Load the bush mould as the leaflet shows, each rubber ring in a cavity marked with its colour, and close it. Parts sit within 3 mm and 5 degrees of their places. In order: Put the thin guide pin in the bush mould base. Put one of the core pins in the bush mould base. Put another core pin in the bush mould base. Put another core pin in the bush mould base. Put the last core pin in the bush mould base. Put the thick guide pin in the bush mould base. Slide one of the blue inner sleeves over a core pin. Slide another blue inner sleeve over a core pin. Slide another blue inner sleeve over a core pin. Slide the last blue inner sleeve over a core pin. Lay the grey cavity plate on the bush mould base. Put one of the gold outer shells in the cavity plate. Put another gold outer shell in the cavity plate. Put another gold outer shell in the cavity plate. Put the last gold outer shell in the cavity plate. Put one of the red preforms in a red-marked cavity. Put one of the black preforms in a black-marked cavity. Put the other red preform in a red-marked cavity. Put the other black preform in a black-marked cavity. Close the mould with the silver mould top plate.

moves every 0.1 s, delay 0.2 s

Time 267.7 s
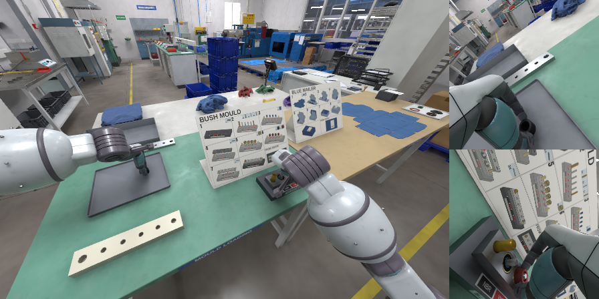C539 R567613355556580523464498593014t521534654i523582655m509555579e617627252 L411622369500600500539500408012t521464654i523418656m509445593e336542268 E505539

R512489503499500502500t500490500i498512500m500498509 Lt501488497i502512497
R524483504498501505500t500490500i498511500m500499509 L500500500i502511497m500500496
R538481506497501507500t500490500i499510500m500500507 L500496500t501488497i502511497m500500496
R548480508496500509500t500492500m500501505 L502492499m500500496
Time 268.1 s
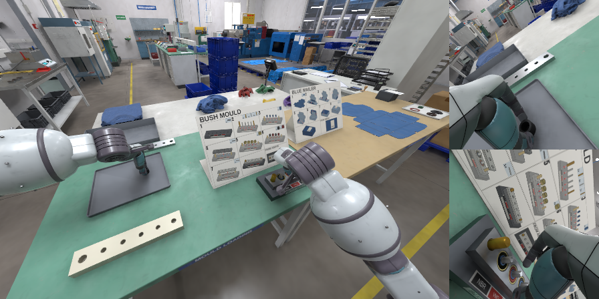C539 R568611355555580523464498593025t521526654i522590655m509554585e618626253 L411622369500600500539500408010t521464653i523421655m509446590e336542268 E505539

R555480509496500509500 L511488494500501500500m500500496
R556479509496500510500 L523487488m500500496
R557480509496500510500 L536486482500502500500
R557481510496500510500e517486496 L544487479500503500500t502490498m500500496e509496519
